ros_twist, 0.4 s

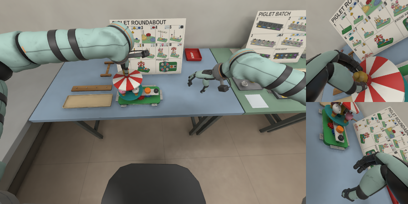R 514 -197 122, 0 0 -100, 70 71 0, 51, tips 13 8 105, 20 71 105, 5 71 106. L 544 127 190, 0 0 -100, -92 -40 0, 22, tips 9 -21 104, 20 -56 105, 5 -56 105. Base. Head 1 46. Camera 170 1 518, 54 1 -84, 2 -100 0

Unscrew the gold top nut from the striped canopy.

right_twist: {linear: {x: -0.001, y: 0.001, z: 0.001}, angular: {x: 0.00, y: 0.00, z: 0.00}}
right_gripper: {position: 0.050}
right_thumb: {thumb_x: 0.000, thumb_y: 0.000, thumb_z: 0.000}
right_index: {index_x: 0.000, index_y: 0.000, index_z: 0.000}
right_middle: {middle_x: 0.000, middle_y: 0.000, middle_z: 0.000}
left_twist: {linear: {x: -0.001, y: -0.001, z: -0.002}, angular: {x: 0.00, y: 0.02, z: -1.97}}
left_gripper: {position: 0.031}
left_thumb: {thumb_x: 0.000, thumb_y: 0.013, thumb_z: 0.000}
left_index: {index_x: 0.000, index_y: -0.007, index_z: 0.000}
left_middle: {middle_x: 0.000, middle_y: -0.011, middle_z: 0.001}
cmd_vel: {linear: {x: 0.000, y: 0.000}, angular: {z: -0.002}}
head: {pan: 0.00, tilt: 0.00}
